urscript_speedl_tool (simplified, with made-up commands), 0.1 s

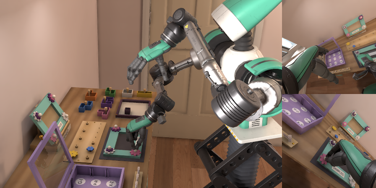R -4 773 1205, -3 100 -1, -100 -3 -4, 0, tips 14 41 124, 17 51 125, 6 44 69, -10 41 61, -21 40 56. L 35 429 1083, 0 100 0, 99 0 15, 96, tips 15 12 123, 21 -106 124, 4 -106 125, -13 -107 122, -28 -104 102. Camera 1617, 1 41 91, 100 -2 0

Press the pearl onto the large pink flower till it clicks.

right: speedl(in_tool([-0.002, -0.001, 0.026, 0.00, 0.00, 0.00]), a=5)
right: rq_move(254)
right: set_thumb([0.000, 0.000, 0.000])
right: set_index([0.000, 0.000, 0.000])
right: set_middle([0.000, 0.000, 0.000])
right: set_ring([0.000, 0.000, 0.000])
right: set_little([0.000, 0.000, 0.000])
left: speedl(in_tool([0.000, 0.000, 0.000, 0.00, 0.00, 0.00]), a=5)
left: rq_move(0)
left: set_thumb([0.000, 0.000, 0.000])
left: set_index([0.000, 0.000, 0.000])
left: set_middle([0.000, 0.000, 0.000])
left: set_ring([0.000, 0.000, 0.000])
left: set_little([0.000, 0.000, 0.000])
